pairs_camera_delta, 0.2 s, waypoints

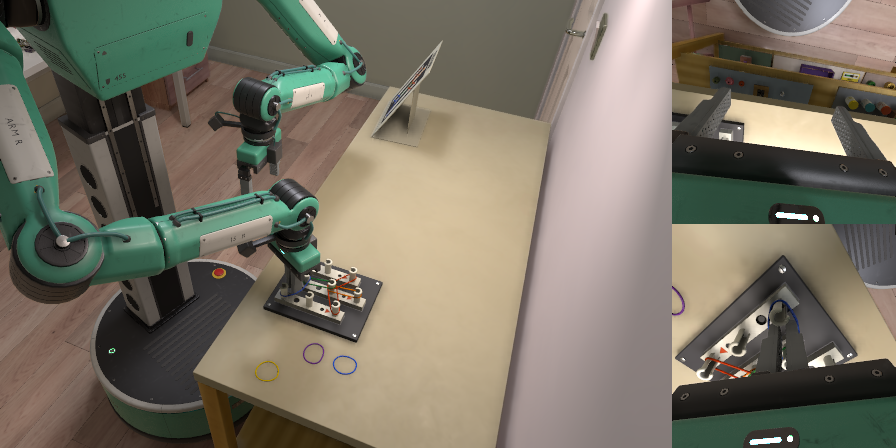R -83 119 1027, -4 73 68, -62 -55 56, 6. L -163 -86 1128, -5 74 67, 37 -61 70, 110. Base. Camera 1632, 5 -73 -68

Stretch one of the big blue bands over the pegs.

R: position x=+1 y=-8 z=-7 grip=+2 | base forward=+0 left=+0 turn_left=+0.0
